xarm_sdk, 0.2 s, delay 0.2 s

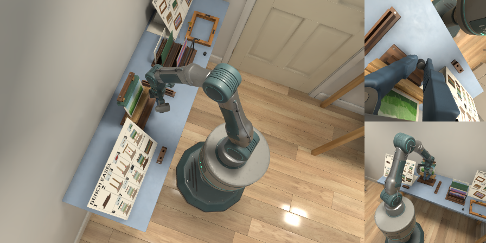R 390 -254 153, -8 16 -98, -17 97 17, 18. Base. Camera 427 320 1525, -10 -33 -94, -99 5 9
arm.set_servo_cartesian([389.8, -254.1, 152.6, 170.4, -3.1, -169.8])
arm.set_gripper_position(175)
base.move(0.0, 0.0, 0.0)

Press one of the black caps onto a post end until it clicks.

arm.set_servo_cartesian([429.2, -301.4, 237.6, 170.1, -7.2, -183.8])
arm.set_gripper_position(90)
